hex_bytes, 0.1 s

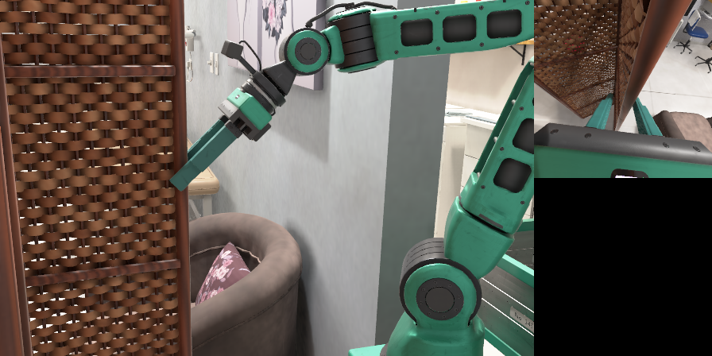R -134 217 860, -70 70 -15, -21 0 98, 47. Camera 1365, 0 25 97, 100 -1 0

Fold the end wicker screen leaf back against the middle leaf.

7FC7047F77DC7F8831A8D
